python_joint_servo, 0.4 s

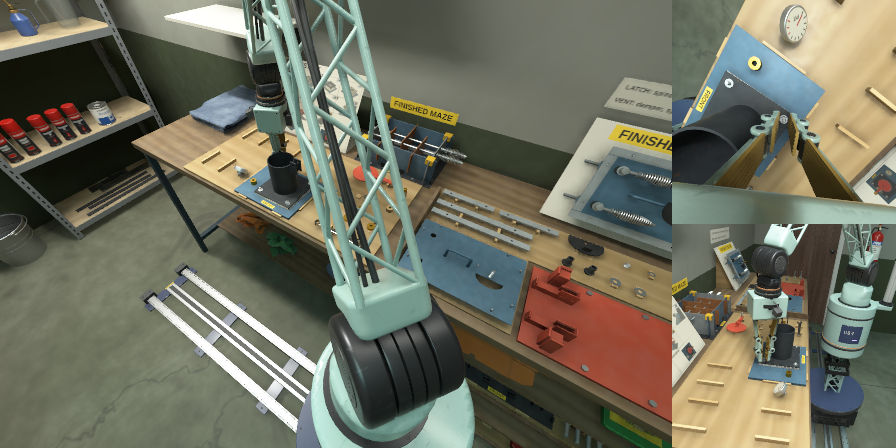R joints 36 40 103 0 37 -62, 657 -451 58, 0 0 -100, 45 -89 0, 19. Torso joints 105. Base. Camera 24 144 678, 37 -56 -74, -83 -55 0
arm.servo_j([0.624, 0.702, 1.796, -0.001, 0.643, -1.086])
arm.gripper.move(0.019)
torso.move(0.105)
base.move(0.000, 0.000, 0.000)

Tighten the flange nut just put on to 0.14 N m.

arm.servo_j([0.623, 0.702, 1.795, -0.001, 0.644, -1.760])
